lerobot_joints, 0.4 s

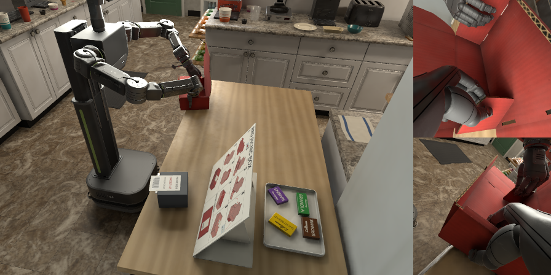R joints 78 25 -89 71 117 -67 -66, 530 -34 913, -6 -1 -100, -24 97 0, 20, tips 13 24 104, 18 53 105, 4 59 105, -11 53 102, -23 53 92. L joints 78 59 -93 119 42 -50 18, 523 181 932, 33 26 -91, -63 78 -1, 0, tips 12 -32 104, 19 -43 104, 5 -41 105, -9 -36 47, -18 -35 42. Torso joints 731. Base. Camera 847 -1320 1757, -13 76 -63, 98 19 3
{"right_j1.pos": 78.1, "right_j2.pos": 24.8, "right_j3.pos": -89.2, "right_j4.pos": 70.7, "right_j5.pos": 116.6, "right_j6.pos": -67.4, "right_j7.pos": -66.1, "right_grip.pos": 24, "right_thumb_x.pos": 12.9, "right_thumb_y.pos": 23.6, "right_thumb_z.pos": 104.2, "right_index_x.pos": 17.8, "right_index_y.pos": 52.6, "right_index_z.pos": 105.2, "right_middle_x.pos": 3.8, "right_middle_y.pos": 58.9, "right_middle_z.pos": 105.5, "right_ring_x.pos": -10.6, "right_ring_y.pos": 53.3, "right_ring_z.pos": 102.3, "right_little_x.pos": -23.2, "right_little_y.pos": 53.0, "right_little_z.pos": 91.9, "left_j1.pos": 77.6, "left_j2.pos": 58.5, "left_j3.pos": -93.5, "left_j4.pos": 119.1, "left_j5.pos": 42.2, "left_j6.pos": -50.0, "left_j7.pos": 17.6, "left_grip.pos": 0, "left_thumb_x.pos": 12.4, "left_thumb_y.pos": -32.1, "left_thumb_z.pos": 103.8, "left_index_x.pos": 19.2, "left_index_y.pos": -42.8, "left_index_z.pos": 104.1, "left_middle_x.pos": 4.9, "left_middle_y.pos": -41.4, "left_middle_z.pos": 104.9, "left_ring_x.pos": -8.7, "left_ring_y.pos": -35.8, "left_ring_z.pos": 47.2, "left_little_x.pos": -18.4, "left_little_y.pos": -35.3, "left_little_z.pos": 42.4, "t1.pos": 730.8, "forward.pos": 0.0, "left.pos": 0.0, "turn_left.pos": 0.0}

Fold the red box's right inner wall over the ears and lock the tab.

{"right_j1.pos": 78.9, "right_j2.pos": 24.5, "right_j3.pos": -91.2, "right_j4.pos": 69.9, "right_j5.pos": 118.5, "right_j6.pos": -66.7, "right_j7.pos": -67.0, "right_grip.pos": 26, "right_thumb_x.pos": 13.2, "right_thumb_y.pos": 23.2, "right_thumb_z.pos": 104.1, "right_index_x.pos": 17.3, "right_index_y.pos": 52.8, "right_index_z.pos": 105.3, "right_middle_x.pos": 3.8, "right_middle_y.pos": 59.9, "right_middle_z.pos": 105.5, "right_ring_x.pos": -10.4, "right_ring_y.pos": 51.5, "right_ring_z.pos": 102.2, "right_little_x.pos": -23.0, "right_little_y.pos": 53.8, "right_little_z.pos": 91.9, "left_j1.pos": 77.3, "left_j2.pos": 58.4, "left_j3.pos": -93.7, "left_j4.pos": 118.4, "left_j5.pos": 42.4, "left_j6.pos": -49.6, "left_j7.pos": 17.4, "left_grip.pos": 0, "left_thumb_x.pos": 17.5, "left_thumb_y.pos": -53.8, "left_thumb_z.pos": 94.0, "left_index_x.pos": 17.6, "left_index_y.pos": -35.6, "left_index_z.pos": 100.9, "left_middle_x.pos": 4.4, "left_middle_y.pos": -34.6, "left_middle_z.pos": 101.9, "left_ring_x.pos": -9.0, "left_ring_y.pos": -35.3, "left_ring_z.pos": 47.1, "left_little_x.pos": -18.1, "left_little_y.pos": -35.3, "left_little_z.pos": 42.3, "t1.pos": 729.9, "forward.pos": 0.0, "left.pos": 0.0, "turn_left.pos": 0.0}
